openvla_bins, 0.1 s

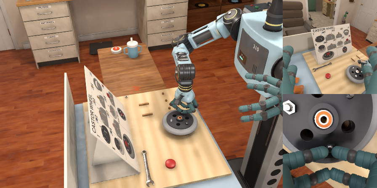R 195 81 1319, 5 79 61, -87 -27 42, 3, tips 19 -9 109, 19 10 109, -19 6 108, -19 -6 108. L 289 7 775, -87 1 49, 36 -67 65, 112, tips 19 66 131, 19 -66 131, -19 -66 131, -19 66 131. Base. Camera 942, -4 -79 -62

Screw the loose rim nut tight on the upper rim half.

129 129 127 129 151 146 0 128 128 128 128 127 128 128 127 128 128 128 128 128 128 128 128 128 128 255 128 128 128 128 128 128 128 128 128 128 128 128 128 128 128
